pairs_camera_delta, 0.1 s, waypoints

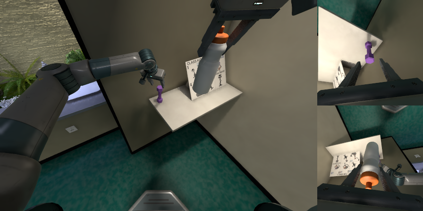R 169 -174 363, -7 25 97, -99 12 -10, 63. L -6 -140 759, 18 26 95, -93 -28 26, 69. Base. Head 0 47. Camera 1506, 0 -68 -73

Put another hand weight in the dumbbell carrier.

R: position x=-1 y=-1 z=-1 grip=-10 | L: position x=+0 y=-1 z=-1 rotation rx=-0.2 ry=-0.6 rz=-0.6 | base forward=+0 left=+0 turn_left=+0.0
